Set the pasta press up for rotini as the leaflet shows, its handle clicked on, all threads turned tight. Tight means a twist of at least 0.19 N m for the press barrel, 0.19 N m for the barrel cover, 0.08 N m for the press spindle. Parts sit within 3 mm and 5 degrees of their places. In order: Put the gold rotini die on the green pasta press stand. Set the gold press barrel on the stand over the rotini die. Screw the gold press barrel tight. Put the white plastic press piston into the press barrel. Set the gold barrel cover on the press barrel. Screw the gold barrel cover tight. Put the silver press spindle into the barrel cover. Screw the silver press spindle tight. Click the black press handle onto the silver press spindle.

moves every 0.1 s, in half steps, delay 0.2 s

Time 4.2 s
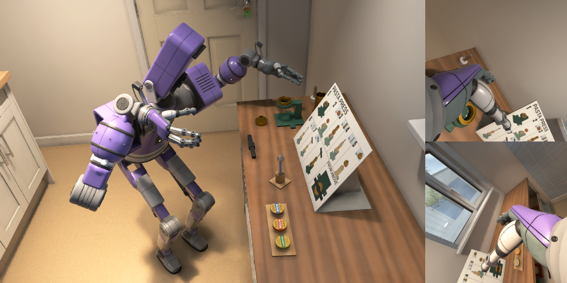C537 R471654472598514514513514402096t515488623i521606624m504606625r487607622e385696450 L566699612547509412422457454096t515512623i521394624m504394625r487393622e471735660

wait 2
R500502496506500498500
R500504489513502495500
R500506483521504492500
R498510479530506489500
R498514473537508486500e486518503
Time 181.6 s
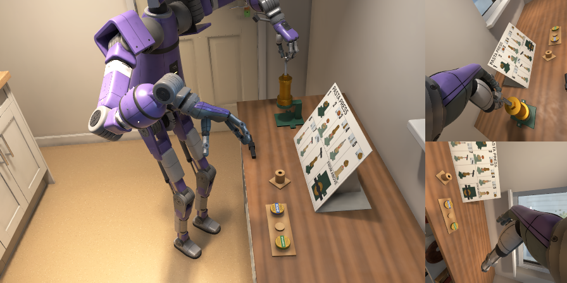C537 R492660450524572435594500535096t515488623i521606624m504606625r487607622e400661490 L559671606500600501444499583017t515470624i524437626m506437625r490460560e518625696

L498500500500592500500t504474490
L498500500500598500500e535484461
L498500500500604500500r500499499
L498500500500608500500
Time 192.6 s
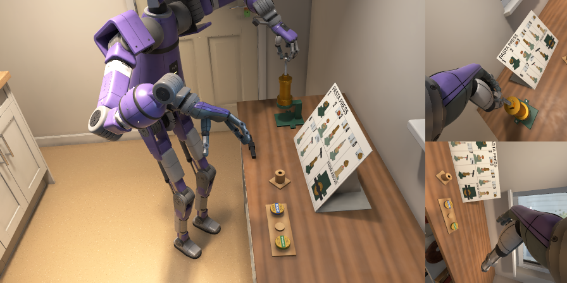C537 R492660450525572435594500535096t515488623i521606624m504606625r487607622e400661491 L558672606500600501424499565018t516469624i524436626m506436625r490459562e519624695

L502500500498590500500
L500500500500594500500
L500500500500596500500r500499497e535484461
L500500500500596500500
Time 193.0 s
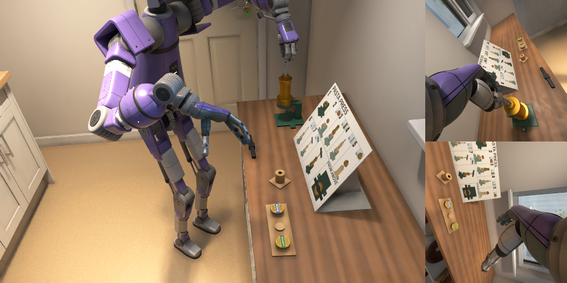C537 R492660450524572435594500535096t515488623i521606624m504606625r487607622e400661491 L559672606500600501492499600017t516469624i524437625m506436625r490459559e521624693

L500500498500596500500
L500500498500580500500r500499499
L500500498500564500500
L498500498500556500500
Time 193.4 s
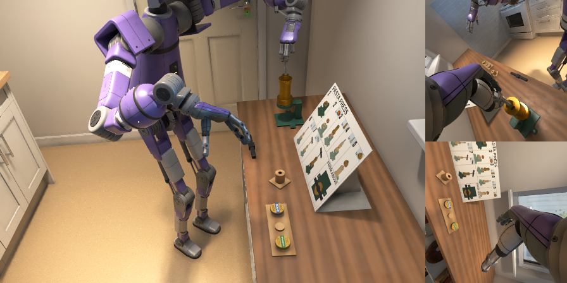C537 R492660450524572435594500535096t515488623i521606624m504606625r487607622e400661490 L559672606500600500551500586017t516469624i524437625m506437625r490458557e530621681

L498500500500554500500e523490456
L498500500502552500500
L498500500502552498500t498474490m500511495r500499500
L498500500500552500500
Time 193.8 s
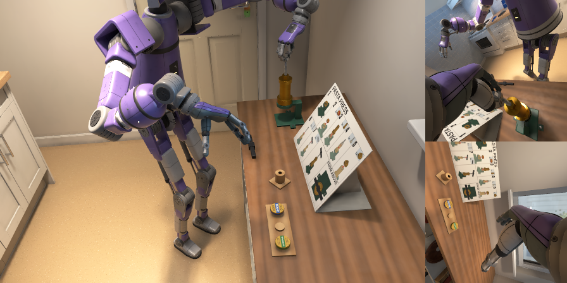C537 R492660450524572435594500535096t515488623i521606624m504606625r487607622e400661490 L559672606500600500584500554017t519469624i524437625m506438625r490458556e535620672

L498500500500550500500
L498500500502534500500
L498498502502516500500t494474489m500509495
hold
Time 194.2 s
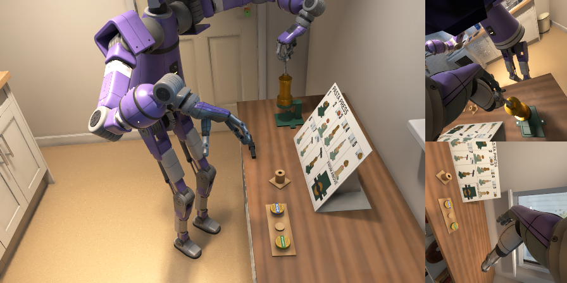C537 R492660450524572435594500535096t515488623i521606624m504606625r487607622e400661490 L559672606500600499597500525016t521469624i524437625m506439624r490457556e538620664

hold
Lt495478492i498512496m500507497
L498498502500498498500t496491498i499505499m500503499
Lt500501500i500499500m501500500
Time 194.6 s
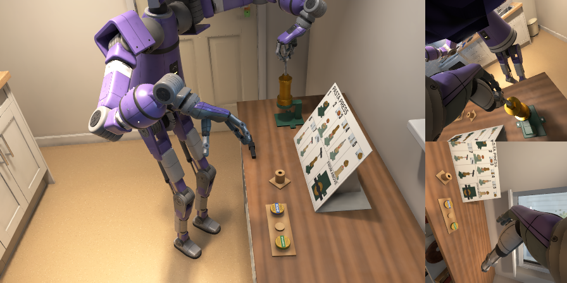C537 R492660449524572435594500535096t515488623i521606624m504606625r487607622e400661490 L559672606500600499598500521016t521469624i524437626m505439624r490457556e538620663

L498496502500498500500t500501500m500499500
L498480502t500501500i500498500m500498500
L500460502t500501500i500497500m500498500e498480500
L498444500500498500500t500504500i500495500m500496500e496474500
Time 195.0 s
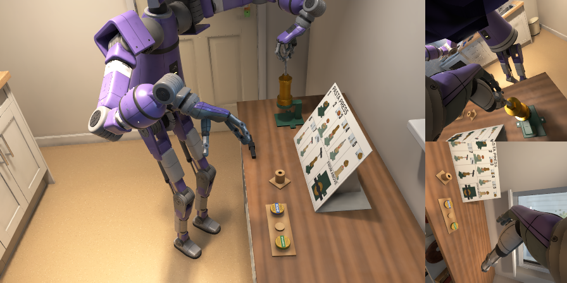C537 R492660450524572435594500535096t515488623i521606624m504606625r487607622e400661490 L559670606500600499597500523021t521472625i523436626m506436625r490457556e538620664

L492438498500494500500t497509500i500491500m500490500r500502504e494476506
L478450498498482498500t495509500i500492500m500491500r500503506
L464470501496470498500t495506500r500503507
L460480501494464498500m501497501r500501505
